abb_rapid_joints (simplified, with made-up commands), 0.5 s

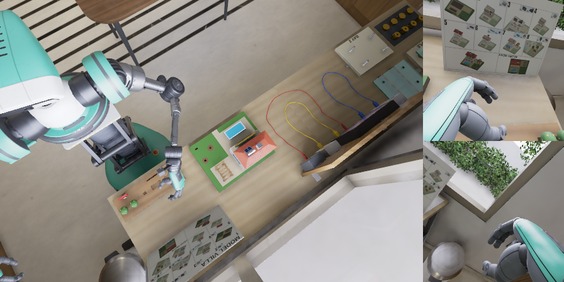R joints 51 110 -35 123 88 -51 28, 436 -401 360, 19 -1 -98, 98 0 19, 32, tips 15 23 124, 23 70 125, 7 71 125, -10 40 66, -22 39 59. L joints 16 42 -20 116 52 -64 65, 477 124 138, -4 -71 -70, -94 -20 26, 50, tips 15 -14 124, 24 -79 126, 7 -80 125, -10 -40 66, -21 -39 60. Torso joints 321. Base. Camera 639 253 1261, -21 15 -97, 58 82 1
T_ROB_R: MoveAbsJ [50.6,109.5,-34.9,123.0,87.8,-50.7,27.7], v10, fine, tool0;
T_ROB_R: g_MoveTo 32.0;
T_ROB_R: Set_thumb [15.0,23.4,123.9];
T_ROB_R: Set_index [23.5,70.2,125.4];
T_ROB_R: Set_middle [6.5,70.5,125.4];
T_ROB_R: Set_ring [-9.6,40.1,65.8];
T_ROB_R: Set_little [-21.6,38.9,59.4];
T_ROB_L: MoveAbsJ [16.1,41.9,-20.1,115.7,51.8,-63.7,64.8], v10, fine, tool0;
T_ROB_L: g_MoveTo 50.1;
T_ROB_L: Set_thumb [15.0,-14.3,124.4];
T_ROB_L: Set_index [24.0,-79.3,125.6];
T_ROB_L: Set_middle [6.7,-79.6,125.4];
T_ROB_L: Set_ring [-9.9,-40.1,66.0];
T_ROB_L: Set_little [-21.2,-39.3,59.6];
Set_torso [321.0];
Set_base [0.0,0.0,0.0];

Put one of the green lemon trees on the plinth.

T_ROB_R: g_MoveTo 31.8;
T_ROB_R: Set_thumb [15.0,23.5,123.9];
T_ROB_R: Set_index [23.4,70.1,125.5];
T_ROB_R: Set_ring [-9.6,40.0,65.8];
T_ROB_R: Set_little [-21.5,38.9,59.5];
T_ROB_L: MoveAbsJ [18.7,35.2,-26.0,106.2,68.6,-55.6,38.8], v150, fine, tool0;
T_ROB_L: g_MoveTo 49.7;
T_ROB_L: Set_thumb [14.9,-15.1,124.6];
T_ROB_L: Set_index [24.0,-78.6,125.6];
T_ROB_L: Set_middle [6.6,-80.0,125.4];
T_ROB_L: Set_ring [-10.0,-40.1,66.1];
T_ROB_L: Set_little [-20.9,-39.3,59.6];
Set_base [0.1,-0.1,0.0];
